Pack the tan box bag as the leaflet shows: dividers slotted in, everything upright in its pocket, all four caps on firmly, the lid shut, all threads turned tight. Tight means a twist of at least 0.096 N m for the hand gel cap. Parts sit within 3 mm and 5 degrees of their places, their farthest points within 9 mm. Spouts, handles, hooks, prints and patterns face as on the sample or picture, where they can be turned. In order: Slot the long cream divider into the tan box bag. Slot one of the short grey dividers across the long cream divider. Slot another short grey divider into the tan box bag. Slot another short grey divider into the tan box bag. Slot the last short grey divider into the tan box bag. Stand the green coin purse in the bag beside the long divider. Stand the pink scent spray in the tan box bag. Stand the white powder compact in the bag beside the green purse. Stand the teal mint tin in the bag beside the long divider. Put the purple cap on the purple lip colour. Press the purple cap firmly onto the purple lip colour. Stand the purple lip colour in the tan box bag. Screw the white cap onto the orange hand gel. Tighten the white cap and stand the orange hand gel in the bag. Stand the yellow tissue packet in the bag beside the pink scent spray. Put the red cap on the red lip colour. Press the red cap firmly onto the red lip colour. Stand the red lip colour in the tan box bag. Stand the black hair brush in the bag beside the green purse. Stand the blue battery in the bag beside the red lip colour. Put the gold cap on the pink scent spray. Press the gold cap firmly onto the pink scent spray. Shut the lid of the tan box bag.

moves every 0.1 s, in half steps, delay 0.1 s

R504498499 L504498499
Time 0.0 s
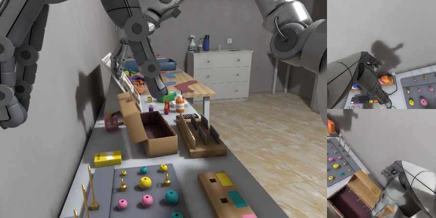C518 R479526428500600500411500454104t509490633i525612635m507613635r489613631e571440476 L485513299500600500589500546104t509510633i525388635m506387635r489387631e570487250

B499497498
B496490494
B491480488
B486470482
B481461476
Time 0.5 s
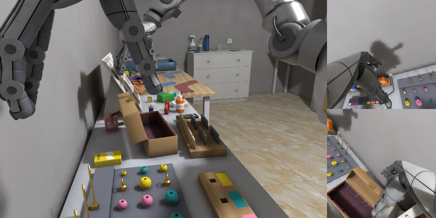C518 R481526440500600500410500457104t509490633i525612635m507613635r489613631e574440487 L482513311500600501590499544104t509510633i525388635m506387635r489387631e566487261

B478453472
B475446468
B472442465
B470440463
R504496500 B470438462
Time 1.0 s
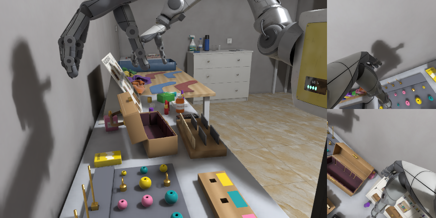C518 R490527490500600500405500468104t509490633i525612635m507613635r489613631e588440525 L476513362501600500595499533104t509510633i525388635m506387635r489387631e553487301

B471438462
B472440464
B473445466
B476450469
B480457473
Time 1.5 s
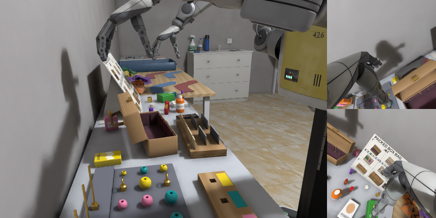C518 R506527542500600500402500480104t509490633i525612635m507613635r489613631e608440563 L476513417500600500598500520104t509510633i525388635m507387635r489387631e545487346

B484465479
B488475485
B493485491
hold
hold
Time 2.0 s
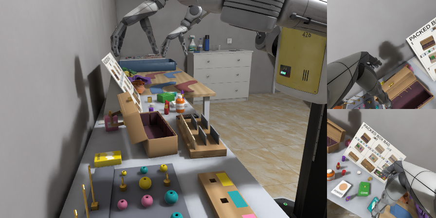C518 R515526561500600499401500485104t509490633i525612635m507613635r489613631e617440577 L479513438500600500599500515104t509510633i525388635m507387635r489387631e543487363

hold
hold
hold
hold
hold
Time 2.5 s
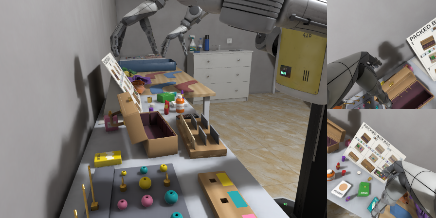C518 R514526561500600500401500485104t509490633i525612635m507613635r489613631e617440577 L478513437500600500599500515104t509510633i525388635m507387635r489387631e543487363

hold
hold
hold
hold
E512493
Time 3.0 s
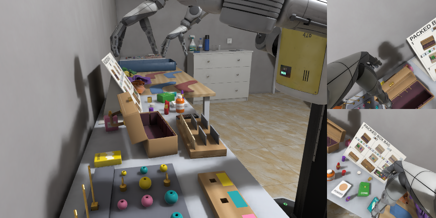C518 R514526561500600500401500485104t509490633i525612635m507613635r489613631e617440577 L478513437500600500599500515104t509510633i525388635m506387635r489387631e543487363

E536480
E562465
E575458
E565463
hold
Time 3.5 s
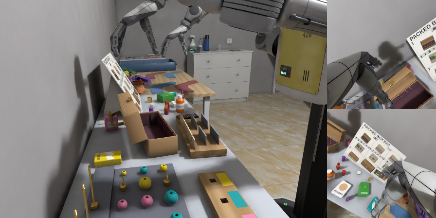C518 R514526561500600500401500485104t509490633i525612635m507613635r489613631e617440577 L478513437500600500599500515104t509510633i525388635m506387635r489387631e543487363

hold
hold
hold
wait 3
E507501
E530506
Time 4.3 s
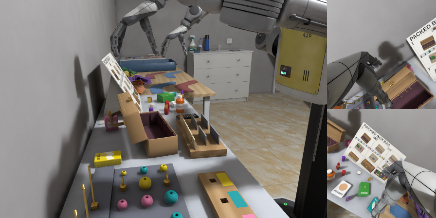C518 R514526561500600500401500485104t509490633i525612635m507613635r489613631e617440577 L478513437500600500599500515104t509510633i525388635m506387635r489387631e543487363

E561511
E586516
E592517
E575514
hold
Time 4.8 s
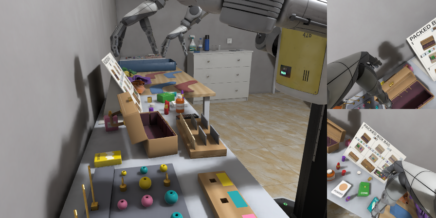C518 R514526561500600500401500485104t509490633i525612635m507613635r489613631e617440577 L478513437500600500599500515104t509510633i525388635m506387635r489387631e543487363

hold
hold
hold
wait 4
Lr500507501
Lr499535497
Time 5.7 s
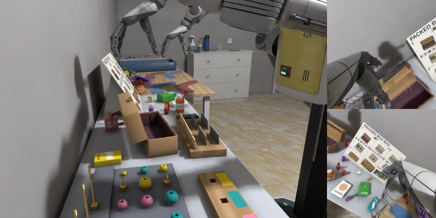C518 R514526561500600500401500485104t509490633i525612635m507613635r489613631e617440577 L478513437500600500599500515104t509510633i525388635m506387635r489387631e543487363

Li501500500r500565471
Lr500556448
Lr503529447
Lr501506474
Lr501501493
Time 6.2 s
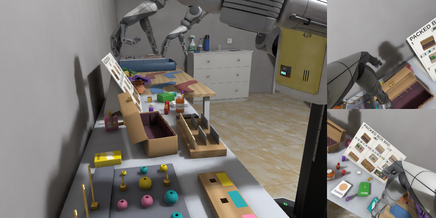C518 R514526561500600500401500485104t509490633i525612635m507613635r489613631e617440577 L478513437500600500599500515104t509510633i526388635m507387635r489456578e543487363

Lr500500496
R505488495500496500500 L509494497t501495501i500504501m500503500
R508468487500488500500 L519486497t501492501i500507501m500507500
R517460473500476500500 L529488495500502500500t502490500i500510500m500510500r500500499
R528470448500464500500 L536502494t502490500i500510500m500510500
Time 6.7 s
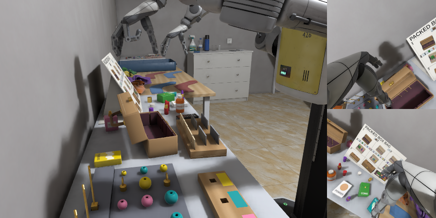C518 R515522559500600500402500479104t509490633i525612635m507613635r489613631e620441578 L480511437500600500599500515094t510504634i526394636m506392635r489457572e544486362

R537496429500456500500 L538520493500502500500t502490500i500510500m500510500
R539524418500450500500 L536530494t502490500i500510500m500510500
R539548422500452500500 L535534496t502490500i500510500m500511500
R534564435498458500500 L533532496500502500500t502490500i500510500m500511500
R525566454498466500500 L533532496t502490500i500510500m500511500
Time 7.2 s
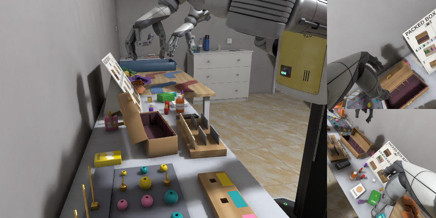C518 R524527541500600501418500442104t509490633i525612635m507613635r489613631e619450587 L490518436500600500599500514062t512488634i526410636m506409635r489457572e545491357

R515556472500478500500 L533534496t502490500i500510500m500511500
R508538487500488500500e476532522 L533534496t501491500i500510499m500511500
R505516495 L532534494t501491500i500511499m500511500
R505502497 L531534496500502498500t501491500i500511500m500511500
L529536495t501491500i500504500m500505500
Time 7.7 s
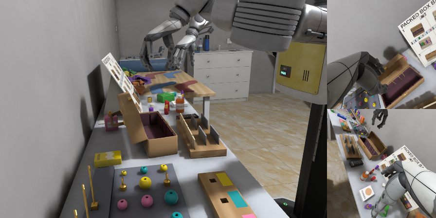C518 R526538536500600500428500431104t509490633i525612635m507613635r489613631e615456591 L497527435500600500599500513030t515473634i526427635m506427635r489457572e546497353

R502498498 L529536495t500497500i500504500m500504500
L529538495500500500500t500497500e504518487
L527538497t500495499i499504500m500504499r500500499
L527536497500502500500t500501500i500501500m500501500r500500499
L527536497t500500501r500499500
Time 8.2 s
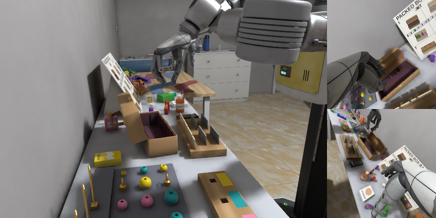C518 R526538536500600500428500431104t509490633i525612635m507613635r489613631e614456591 L504537434500600500599500512015t516465634i525434635m506434635r489457571e547502350

L527538495r500500501
L527540495t500499500
L527538497
L525538498
L523540496
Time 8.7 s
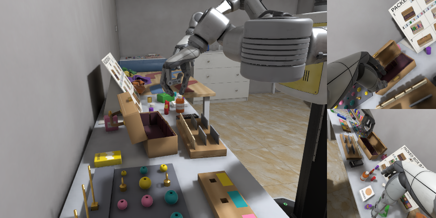C518 R526538536500600500428500431104t509490633i525612635m507613635r489613631e614456591 L511547434500600500599500511016t516466634i526433635m506434635r489457572e548510348

L523540496
L523540496
L521540498
L519542497
L517542497e505522497
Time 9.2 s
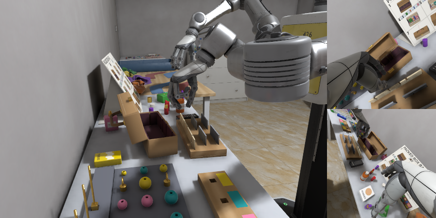C518 R526538536500600500428500431104t509490633i525612635m507613635r489613631e614456591 L516558433500600500599500511016t516466634i526433635m506434635r489457572e549518347

L513540496e504520499
L509530497
hold
L502502498
hold
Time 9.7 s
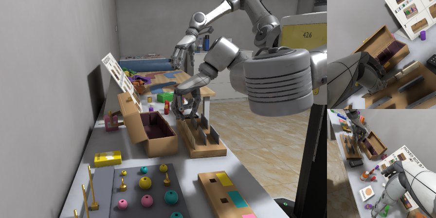C518 R526538536500600500428500431104t509490633i525612635m507613635r489613631e614457591 L518566433500600500599500511016t516466634i526433635m506434635r489457572e550521347

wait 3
R506496499 L505496497
hold
hold
R502498498
hold
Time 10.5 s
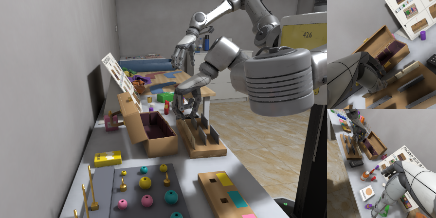C518 R527538536500600500428500431104t509490633i525612635m507613635r489613631e615456591 L518566433500600500599500511016t516466634i526433635m506434635r489457572e550521346

L502502498
L500516498
L498534498
L498542498
L500540498
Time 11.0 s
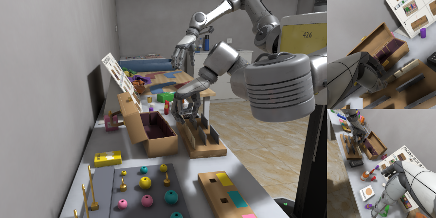C518 R527538536500600500428500431104t509490633i525612635m507613635r489613631e615456591 L518571433500600500599500511016t516466634i526433635m506433635r489457572e551524346

L502524500
hold
hold
Lt500499500i500501500m500502500
Lt501495500i500505500m500505500
hold
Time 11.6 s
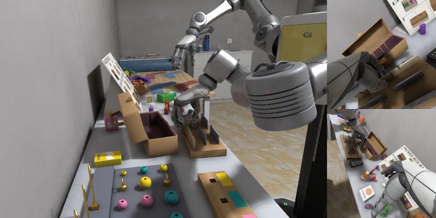C518 R527538536500600500428500431104t509490633i525612635m507613635r489613631e615456591 L518575433500600500599500511013t516464634i526435635m506436636r489457572e552528346

Lt501496500i500505500m500505500
Lt501496500i500505500m500505500
Lt501496500i500505500m500505500
Lt501496500i500505500m500505500
Lt500497499i499502499m500502499r500500499
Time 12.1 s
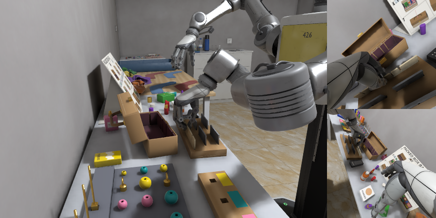C518 R527538536500600500428500431104t509490633i525612635m507613635r489613631e615456591 L518575433500600500599500511002t517459635i526441636m506442636r489457572e552528346

Lt501488495i498505497m500505496r500500497
Lt502479491i498508496m499509494
Lt502478491i498509496m499510494r500500497
Lt502480492i498510496r500500497
Lt502480492r500500497
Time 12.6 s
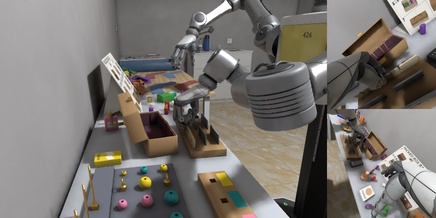C518 R527538536500600500428500431104t509490633i525612635m507613635r489613631e615456591 L518575433500600500599500511000t517457634i526442635m506442635r489457568e552528346

L502486498t502480492r500500497
L502474498t502480492m500510495r500499497
L502468498t501480492r500499497
L502470498t501480492r500499497
L502480498t501480492r500499497
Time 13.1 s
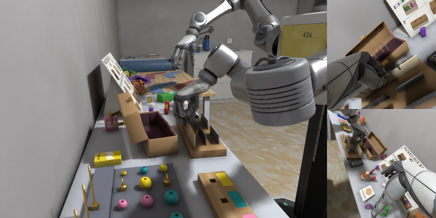C518 R527538536500600500428500431104t509490633i525612635m507613635r489613631e615456591 L518570433500600500599500511000t517457634i526443635m507442635r489456563e551525346

Lt501480492
Lt501480492r500499499
Lt501480492r500499499
Lt501480492
Lt501480492
L502496498t501480492
L498478500t501480492e496480499
L490458498t501480492e494466501
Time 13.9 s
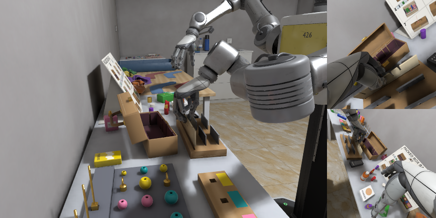C518 R526538536500600500428500431104t509490633i525612635m507613635r489613631e615456591 L518567433500600500599500511000t517457634i526443635m507442635r489454560e550523347

L471438501500498500500t501480492e488454508
L451428503500496502500t501480492
L428436505500490502500t501480492i497509496
L415454507499486504500t501480492
L420486506501486504500t501480492
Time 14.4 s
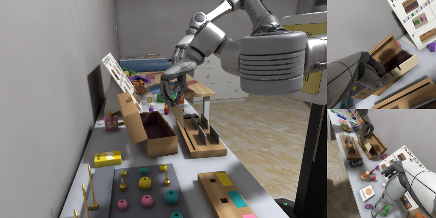C518 R527538536500600500428500431104t509490633i525612635m507613635r489613631e615456591 L503553434499600499598501518000t517457634i525442635m507443635r489454560e546512351

L434514504501486506500t501480492
L461532501501490504500t501480492e492514519
L484534499499494504500t501480492e496516513
L496524499t501480492
Lt501480492
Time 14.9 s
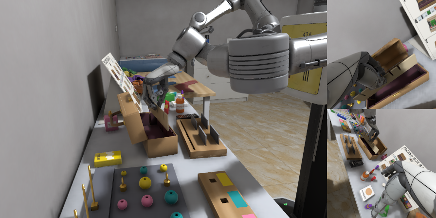C518 R527538536500600500428500431104t509490633i525612635m507613635r489613631e615456591 L492558435497600499597503525000t517457634i525442635m507443635r489454560e545514355

Lt501480492
Lt501480492
Lt500480492
Lt500480492
Lt500480492
Lt500480492
L502498498502500500500t500480492
L503498496506504503500t500480492
L503500494509510504500t500480492
